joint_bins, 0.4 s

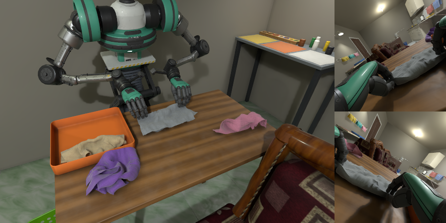R joints 10 45 -46 133 -30 -58 75, 447 -91 26, 50 15 -85, 86 0 50, 0, tips 15 42 123, 21 57 125, 4 57 125, -13 54 122, -27 55 109. L joints 18 49 -54 133 -29 -61 82, 443 90 26, 48 -16 -86, -87 -1 -49, 0, tips 16 -44 122, 21 -59 124, 4 -59 125, -13 -56 122, -28 -57 109. Torso joints 199. Base. Camera 1140 -333 541, -73 38 -56, 46 89 1

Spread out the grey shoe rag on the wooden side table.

128 128 128 127 127 129 128 15 127 117 131 128 133 129 128 132 129 128 132 128 128 134 128 128 128 128 128 128 128 128 0 128 131 128 128 128 129 128 128 128 128 128 128 128 127 128 128 128 128 128
